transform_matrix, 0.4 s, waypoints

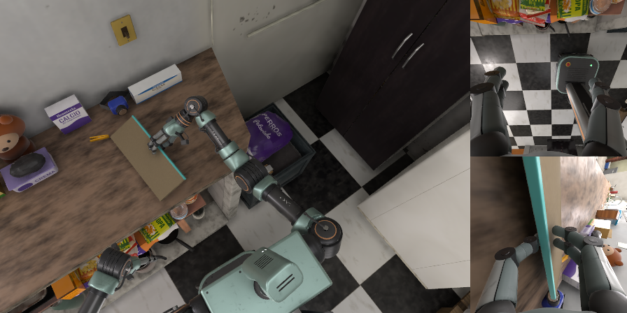R 664 68 975, -6 81 -59, -5 59 81, 11, tips 0 -15 146, 12 13 146, -12 15 147. L 316 326 917, 0 0 -100, 0 -100 0, 126, tips 0 75 145, 12 -74 147, -12 -74 147. Camera 88 132 2113, 32 -25 -91, -51 -86 5
right matrix: -0.997 -0.047 -0.064 0.664 -0.079 0.587 0.806 0.068 0.000 0.808 -0.589 0.975; gripper: 0.011; thumb: 0.000 -0.015 0.146; index: 0.012 0.013 0.146; middle: -0.012 0.015 0.147
left matrix: 1.000 0.000 -0.002 0.316 0.000 -1.000 -0.001 0.326 -0.002 0.001 -1.000 0.917; gripper: 0.126; thumb: 0.000 0.075 0.145; index: 0.012 -0.074 0.147; middle: -0.012 -0.074 0.147

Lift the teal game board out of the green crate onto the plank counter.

right matrix: -0.997 -0.052 -0.061 0.663 -0.080 0.619 0.781 0.071 -0.003 0.784 -0.621 0.971; gripper: 0.033; thumb: 0.000 -0.030 0.145; index: 0.012 0.026 0.147; middle: -0.012 0.026 0.147
left matrix: 1.000 0.000 0.000 0.316 0.000 -1.000 0.000 0.326 0.000 0.000 -1.000 0.917
